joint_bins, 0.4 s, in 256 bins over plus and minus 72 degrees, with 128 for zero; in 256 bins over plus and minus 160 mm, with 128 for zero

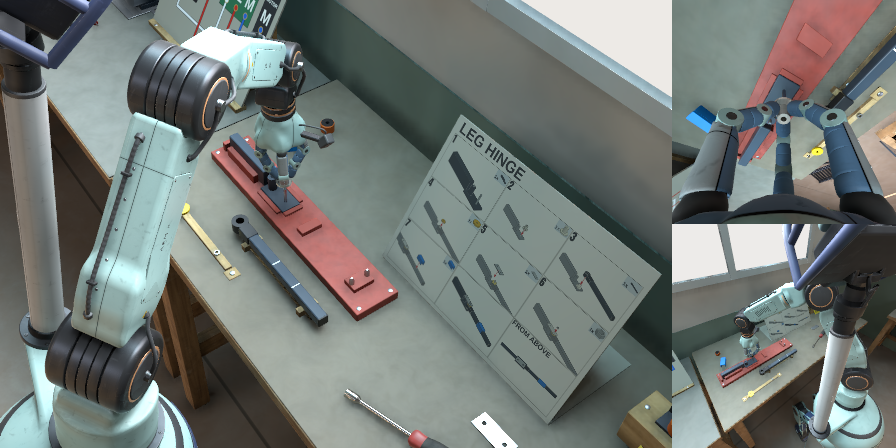R joints -46 22 96 -10 54 -142, 344 355 936, 1 0 -100, -98 -22 -1, 11, tips 0 -14 146, 12 6 147, -12 6 147. Torso joints 208. Base. Camera 2 -694 1996, 27 62 -74, 92 -39 1

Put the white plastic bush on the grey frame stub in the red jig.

129 131 130 127 123 128 0 128 128 128 128 128 128 128 128 128 128 128 128 128
